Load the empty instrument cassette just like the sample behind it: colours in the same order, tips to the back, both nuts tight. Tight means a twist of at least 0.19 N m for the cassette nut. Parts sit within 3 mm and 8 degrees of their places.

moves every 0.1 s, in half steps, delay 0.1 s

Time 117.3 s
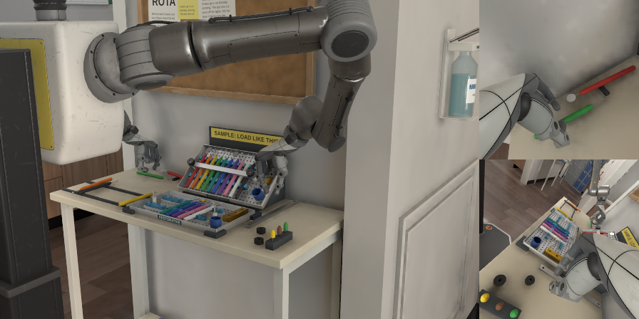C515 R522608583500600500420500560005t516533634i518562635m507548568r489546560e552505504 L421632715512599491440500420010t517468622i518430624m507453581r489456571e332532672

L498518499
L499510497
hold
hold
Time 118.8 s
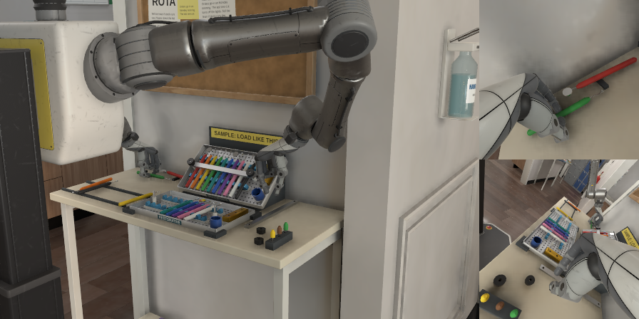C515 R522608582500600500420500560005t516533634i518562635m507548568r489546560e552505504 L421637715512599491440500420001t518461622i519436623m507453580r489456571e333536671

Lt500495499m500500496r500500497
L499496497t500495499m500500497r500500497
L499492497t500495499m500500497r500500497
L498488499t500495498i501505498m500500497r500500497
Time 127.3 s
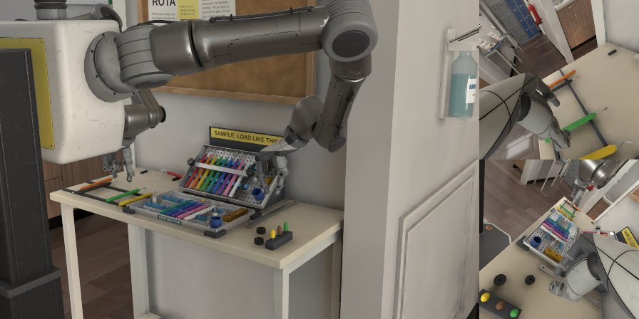C515 R522609582500600500420500560005t516533634i518562635m507548568r489546560e552504504 L410618652509599512580500440052t511495636i515400637m507453580r489457571e396504671

Lt499510498
Li500496499
hold
hold
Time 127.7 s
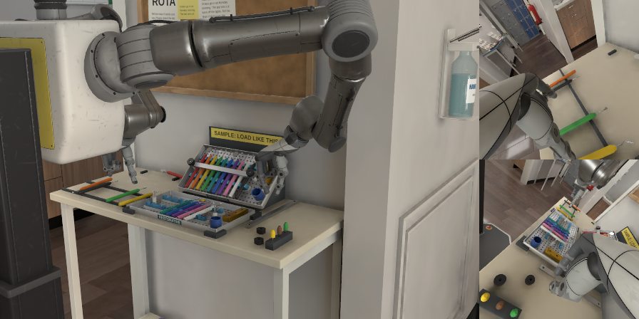C515 R522609582500600500420500560005t516533634i518562635m507548568r489546560e552504504 L410618652509599512580500440073t509510633i516388634m507453580r489457571e396504671

L496488499t501495501i500503501
L496476499t501491501i500507501e499480496
L498462499t502489500i500510501e495464496
L498456499500498500500t502490500i500510500
L498468499502492501500t502491500i500509500
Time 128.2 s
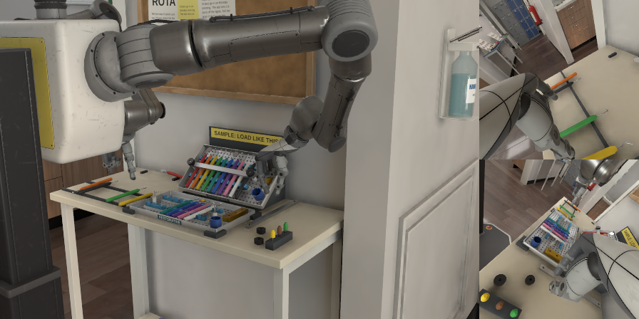C515 R522609582500600500420500560005t516533634i518562635m507548568r489546560e552504504 L410614652509599512580500440061t510501634i516396636m507453580r489457571e395500670

L498486499501482503500t502490500i500510500
L500496500500462506500t502489500i500510500
L500500500501442509500t502489500i500511500
L502500501500424511500t502490500i500511500
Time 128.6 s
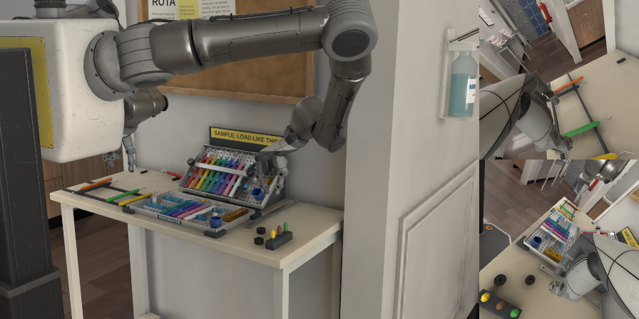C515 R522609582500600500420500560005t516533634i518562635m507548568r489546560e552504504 L410610652505599514588502452042t512489634i516408636m507453580r489457571e394498671

L500500500498416512500t502491500i500511500
L501500503496414511500t501492500i500511500
L499502504494412511500t501493500i500511500e463536515
L499502504490412509500t501493500i500506500
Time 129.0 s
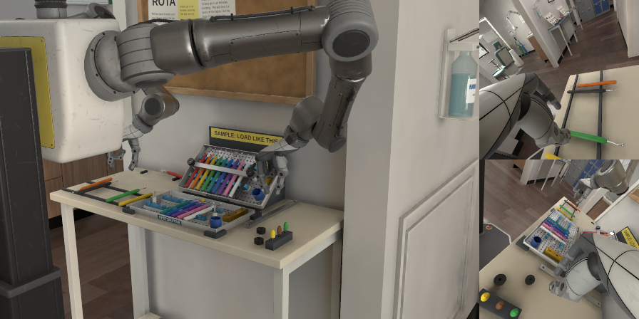C515 R522609582500600500420500560005t516533634i518562635m507548568r489546560e552504504 L410610652489599512599511507023t514477634i516422636m507453580r489457571e390504673

L498500506488412509500t501492500i500506500
L496500505489412507500t500498500i500506499
L494500506490412505500t501486496i503519495m500500498r500500498
L494500506489412502500t500499500i500501500m500499500r499500500e420528510
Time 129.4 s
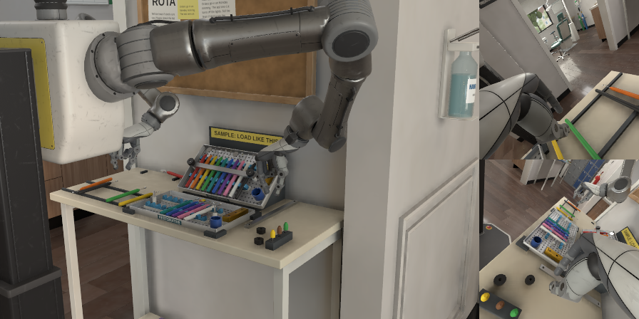C515 R522608582500600500420500560005t516533634i518562635m507548568r489546560e552504504 L410610652479598494575520563011t515469634i517431636m507453580r489457571e379512676

L492502506487410500500t500499500i500499500r500500501e409526506
L490502503485410499500t500490497i501507497m500500499r500500499e399524503
L490502503486410497500t499502501i499496501m500500501r501500500
L490500503487410493500t499500501i499498501
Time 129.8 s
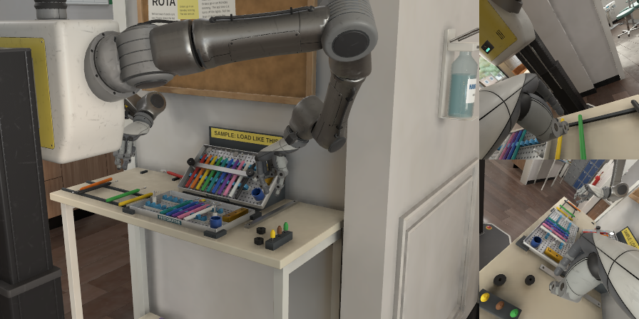C515 R522608582500600500420500560005t516533634i518562635m507548568r489546560e552504504 L410610653489595472515529594000t517460632i518442633m507453579r489456571e356518677

L489504502488408492500t498507503i498491503r500500501
L487520500488400487500t499503501
L486540497488396485500
L484560497492406487500
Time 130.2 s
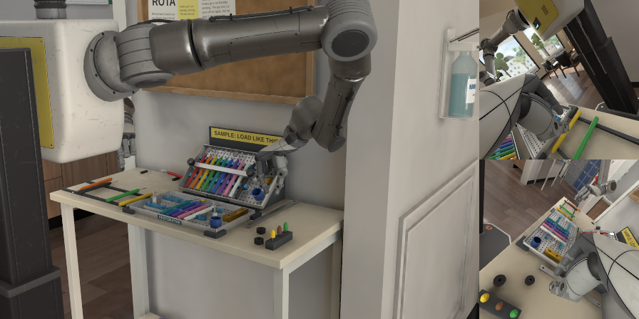C515 R522608583500600500420500560005t516533634i518562635m507548568r489546560e552504504 L410613653516592465455538581007t516466635i517433636m507453581r489457571e328523671

L486570497496426488500e417550458
L491558497500456494500e456542474
L497536497501482496500
L499514497
